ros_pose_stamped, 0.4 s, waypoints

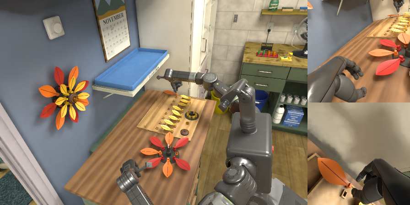R 612 -558 65, -20 -2 -98, 5 -100 1, 9, tips 15 30 124, 15 63 125, 6 44 74, -10 40 66, -22 39 60. L 534 248 63, -8 -37 -93, -78 60 -17, 26, tips 15 -26 124, 24 -68 126, 6 -67 125, -10 -40 66, -21 -39 60. Base. Camera 145 752 920, 38 -73 -57, -90 -42 -6
right_pose: {position: {x: 0.6122, y: -0.5584, z: 0.0650}, orientation: {x: 0.995, y: 0.025, z: -0.100, w: 0.006}}
right_gripper: {position: 0.0085}
right_thumb: {thumb_x: 0.0152, thumb_y: 0.0300, thumb_z: 0.1244}
right_index: {index_x: 0.0153, index_y: 0.0633, index_z: 0.1252}
right_middle: {middle_x: 0.0064, middle_y: 0.0437, middle_z: 0.0743}
right_ring: {ring_x: -0.0101, ring_y: 0.0402, ring_z: 0.0663}
right_little: {little_x: -0.0216, little_y: 0.0386, little_z: 0.0599}
left_pose: {position: {x: 0.5337, y: 0.2480, z: 0.0631}, orientation: {x: 0.420, y: -0.887, z: 0.152, w: 0.119}}
left_gripper: {position: 0.0264}
left_thumb: {thumb_x: 0.0150, thumb_y: -0.0261, thumb_z: 0.1245}
left_index: {index_x: 0.0235, index_y: -0.0675, index_z: 0.1257}
left_middle: {middle_x: 0.0062, middle_y: -0.0674, middle_z: 0.1251}
left_ring: {ring_x: -0.0097, ring_y: -0.0400, ring_z: 0.0663}
left_little: {little_x: -0.0213, little_y: -0.0391, little_z: 0.0597}
base: {forward: 0.0000, left: 0.0000, turn_left: 0.000}

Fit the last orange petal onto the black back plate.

right_pose: {position: {x: 0.6147, y: -0.5607, z: 0.0614}, orientation: {x: 0.995, y: 0.029, z: -0.097, w: 0.009}}
right_gripper: {position: 0.0084}
right_thumb: {thumb_x: 0.0153, thumb_y: 0.0303, thumb_z: 0.1244}
right_index: {index_x: 0.0152, index_y: 0.0631, index_z: 0.1251}
right_middle: {middle_x: 0.0063, middle_y: 0.0437, middle_z: 0.0741}
right_ring: {ring_x: -0.0101, ring_y: 0.0402, ring_z: 0.0658}
right_little: {little_x: -0.0214, little_y: 0.0386, little_z: 0.0600}
left_pose: {position: {x: 0.5334, y: 0.2480, z: 0.0633}, orientation: {x: 0.419, y: -0.887, z: 0.152, w: 0.119}}
left_gripper: {position: 0.0265}
left_thumb: {thumb_x: 0.0152, thumb_y: -0.0265, thumb_z: 0.1241}
left_index: {index_x: 0.0236, index_y: -0.0676, index_z: 0.1260}
left_middle: {middle_x: 0.0062, middle_y: -0.0675, middle_z: 0.1251}
left_ring: {ring_x: -0.0097, ring_y: -0.0400, ring_z: 0.0666}
left_little: {little_x: -0.0210, little_y: -0.0393, little_z: 0.0598}
base: {forward: 0.0001, left: 0.0000, turn_left: 0.000}
